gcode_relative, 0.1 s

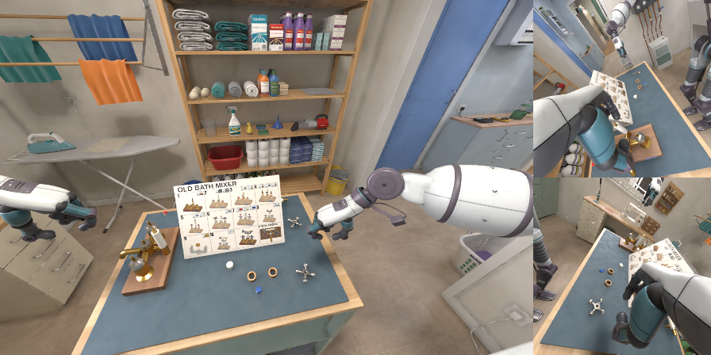R 440 -280 193, 0 0 -100, 23 97 0, 16, tips 24 33 133, 26 83 135, 9 54 93. L 485 416 334, 0 1 -100, -19 98 1, 28, tips 24 -25 134, 25 -92 135, 9 -54 93. Base. Camera 122 -16 708, 79 -15 -59, -18 -98 0

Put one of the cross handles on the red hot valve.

T1 G91 G1 X-2.3 Y11.8 Z-12.2 A0.5 B0.0 C4.1 S15.9
T2 G91 G1 X-0.2 Y0.2 Z2.0 A0.1 B0.2 C0.5 S28.0
